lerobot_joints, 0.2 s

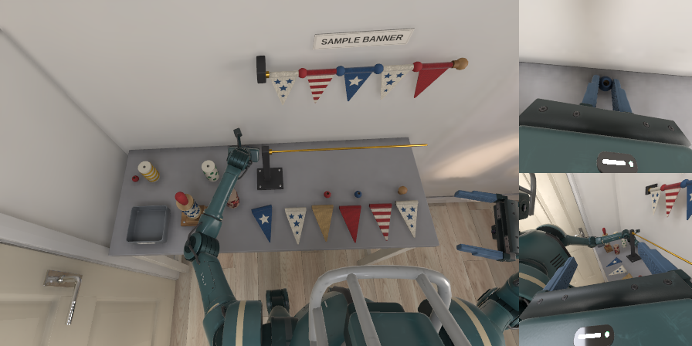R joints 13 45 44 127 -46 86 -22, 289 -265 378, 25 96 -7, 97 -25 0, 110. L joints 52 27 -46 66 -142 58 19, 694 235 16, 63 -8 -77, -13 -99 0, 23. Torso joints 405. Base. Camera 136 146 990, 42 4 -91, -2 -100 -5
{"right_j1.pos": 12.7, "right_j2.pos": 45.2, "right_j3.pos": 43.6, "right_j4.pos": 126.6, "right_j5.pos": -45.9, "right_j6.pos": 86.2, "right_j7.pos": -21.9, "right_grip.pos": 100, "left_j1.pos": 52.4, "left_j2.pos": 27.3, "left_j3.pos": -46.0, "left_j4.pos": 66.3, "left_j5.pos": -142.0, "left_j6.pos": 58.1, "left_j7.pos": 19.0, "left_grip.pos": 21, "t1.pos": 404.7, "forward.pos": 0.0, "left.pos": 0.0, "turn_left.pos": 0.0}

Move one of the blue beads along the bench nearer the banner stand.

{"right_j1.pos": 12.7, "right_j2.pos": 45.2, "right_j3.pos": 43.6, "right_j4.pos": 126.6, "right_j5.pos": -45.9, "right_j6.pos": 86.2, "right_j7.pos": -21.9, "right_grip.pos": 100, "left_j1.pos": 52.3, "left_j2.pos": 27.6, "left_j3.pos": -45.9, "left_j4.pos": 66.7, "left_j5.pos": -141.9, "left_j6.pos": 58.3, "left_j7.pos": 19.1, "left_grip.pos": 0, "t1.pos": 404.7, "forward.pos": -0.1, "left.pos": -0.1, "turn_left.pos": 0.0}
